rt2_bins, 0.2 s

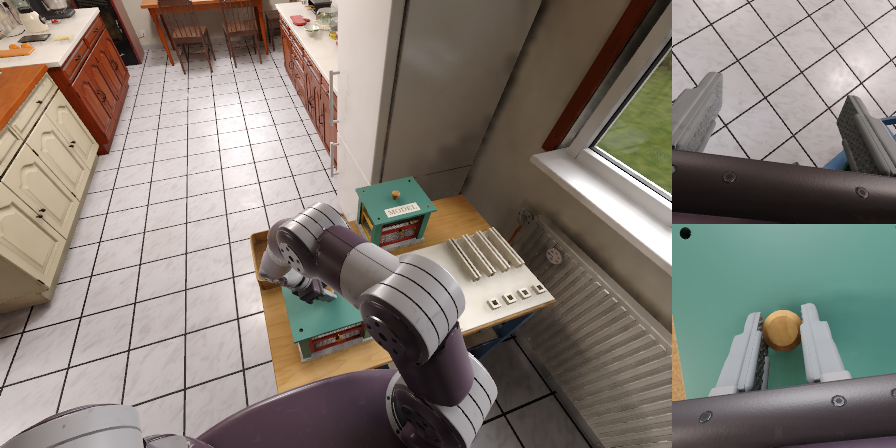R 408 -120 1020, 0 -55 -84, -100 -1 1, 29. L 133 439 1121, 47 49 -73, 72 -69 0, 94. Base. Camera 16 -21 1775, 63 -19 -75, -29 -96 0

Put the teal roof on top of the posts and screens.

0 128 128 126 128 128 128 223 128 128 128 128 128 128 0 128 128 128
